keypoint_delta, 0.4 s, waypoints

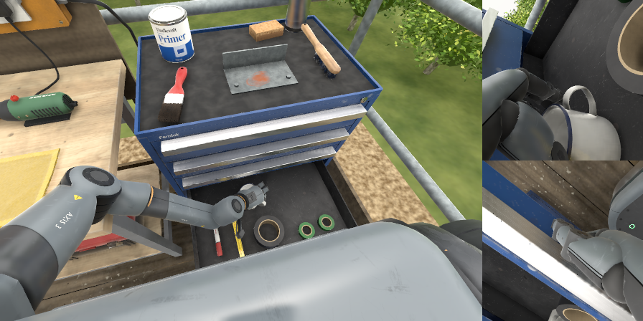R 266 727 53, -23 -7 97, -2 100 6, 0, tips 66 95 79, 27 74 101, 6 77 107, -15 71 102. L 41 763 288, -12 91 39, -91 6 -42, 96, tips 17 13 122, 29 -102 125, 6 -107 125, -18 -107 121. Camera 832, 0 85 52, 100 0 0

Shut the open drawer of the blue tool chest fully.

R500499499500502501500502501t501500500i500500500r500498499 L512444477499499502502504495t500500500i501496499m500500500r500500500
